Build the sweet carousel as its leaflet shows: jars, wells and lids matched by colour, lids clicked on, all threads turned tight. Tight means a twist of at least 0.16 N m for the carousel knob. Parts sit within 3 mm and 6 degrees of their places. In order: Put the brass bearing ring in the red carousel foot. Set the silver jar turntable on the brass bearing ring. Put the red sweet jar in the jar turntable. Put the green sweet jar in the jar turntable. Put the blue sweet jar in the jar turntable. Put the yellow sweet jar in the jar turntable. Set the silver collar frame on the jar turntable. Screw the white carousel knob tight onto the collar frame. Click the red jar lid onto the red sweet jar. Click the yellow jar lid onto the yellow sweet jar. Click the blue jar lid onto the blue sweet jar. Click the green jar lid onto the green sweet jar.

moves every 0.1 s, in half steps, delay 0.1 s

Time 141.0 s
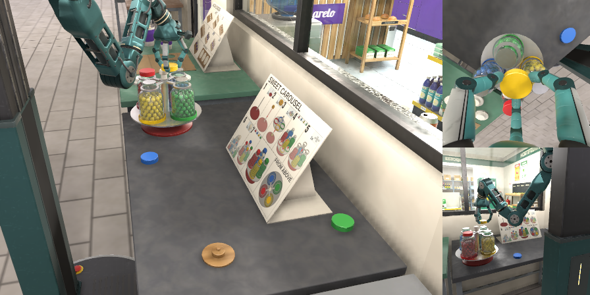C529 R452606597500600500411500455050t500467652i529517651m471517652e420596546

Rm539475474 B456500500
Rm539475474 B467500500
Rm539475474 B479500500
Rm539475474
Rm539475474
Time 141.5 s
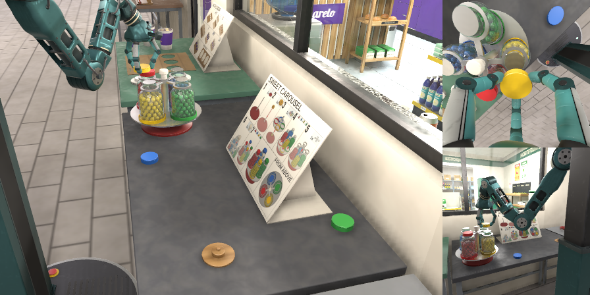C529 R431605592500600500411500455050t500467652i529517651m471517652e400596542

Rm539475474
Rm539475474
Rm539475474
Rm539475474
Rm539475474
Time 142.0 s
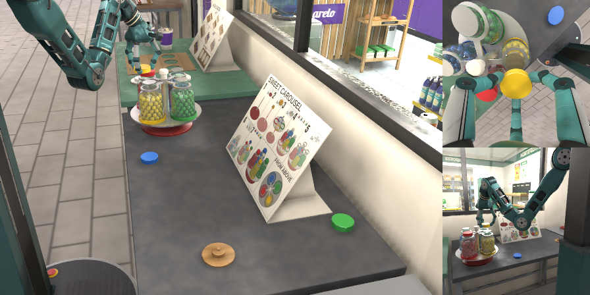C529 R432606592500600500411500455050t500467652i529517651m471517652e400596542

Rm539475474
Rm539475474
Rm539475474
Rm539474474
R510512493m539474474
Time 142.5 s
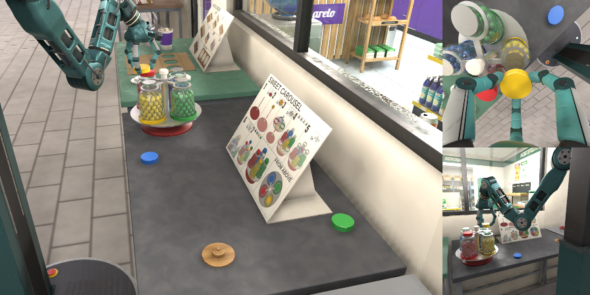C529 R432606592500600500411500455050t500467652i529517651m471517652e400596542

R529532485m539474474
R536546482m539474473
R530548487m539474473
R516540491m539474474
R507530495m539474474
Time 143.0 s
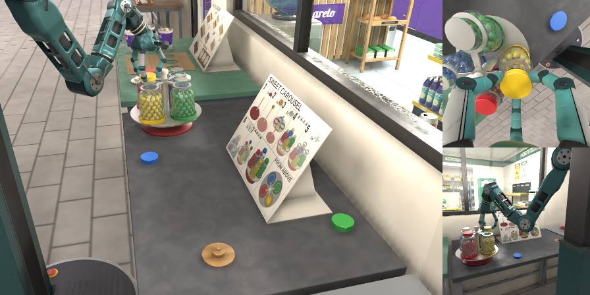C529 R437614590500600500411500455050t500467652i529517651m471517652e400599536

R500522500m539474474
R500520500m539474474
R499518498m539474474
R500516500m539474474
R501508502m539474474
